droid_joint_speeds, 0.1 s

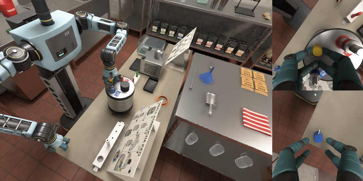R joints 65 92 -98 113 77 -60 -4, 334 -430 839, 0 0 -100, 88 48 0, 42, tips 19 -29 131, 19 29 131, -19 29 131, -19 -29 131. L joints 85 20 -85 100 -95 94 121, 421 8 1007, 0 0 -100, 75 66 0, 18, tips 18 17 129, 19 -18 130, -19 -5 125, -19 5 126. Torso joints 744. Base. Camera 780 -489 1682, -22 59 -78, 90 42 7

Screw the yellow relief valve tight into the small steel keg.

[0.00, 0.00, 0.00, 0.00, 0.00, 0.00, 0.00, 0.63, 0.000, 0.000, 0.000, 0.000, 0.000, 0.000, 0.000, 0.000, 0.000, 0.000, 0.000, 0.000, 0.03, 0.02, -0.04, 0.18, 0.02, -0.03, -1.95, 0.97, -0.002, -0.019, -0.019, 0.000, 0.030, -0.040, 0.000, 0.029, -0.029, 0.000, -0.019, -0.029, 0.000, 0.000, 0.000, 0.00]
